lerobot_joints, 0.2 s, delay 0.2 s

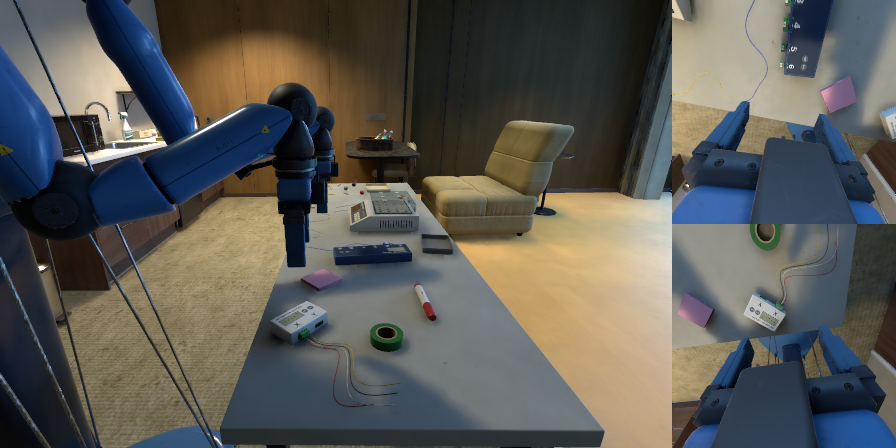R joints -26 13 102 0 -115 26, 460 -29 203, 0 0 -100, 0 -100 0, 94. L joints 21 15 93 0 -108 -21, 492 374 166, 0 0 -100, 0 -100 0, 94. Torso joints 805. Base. Camera 516 -587 434, 1 95 -33, 100 -2 -1
{"right_j1.pos": -26.0, "right_j2.pos": 13.3, "right_j3.pos": 101.9, "right_j4.pos": 0.0, "right_j5.pos": -115.1, "right_j6.pos": 26.0, "right_grip.pos": 100, "left_j1.pos": 20.8, "left_j2.pos": 14.6, "left_j3.pos": 93.4, "left_j4.pos": 0.0, "left_j5.pos": -107.9, "left_j6.pos": -20.8, "left_grip.pos": 100, "t1.pos": 805.3, "forward.pos": 0.0, "left.pos": 0.0, "turn_left.pos": 0.0}

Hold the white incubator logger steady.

{"right_j1.pos": -25.8, "right_j2.pos": 13.0, "right_j3.pos": 102.2, "right_j4.pos": 0.1, "right_j5.pos": -115.2, "right_j6.pos": 25.8, "right_grip.pos": 100, "left_j1.pos": 20.6, "left_j2.pos": 14.4, "left_j3.pos": 93.8, "left_j4.pos": -0.1, "left_j5.pos": -108.1, "left_j6.pos": -20.6, "left_grip.pos": 100, "t1.pos": 805.3, "forward.pos": 50.3, "left.pos": 80.7, "turn_left.pos": -2.4}
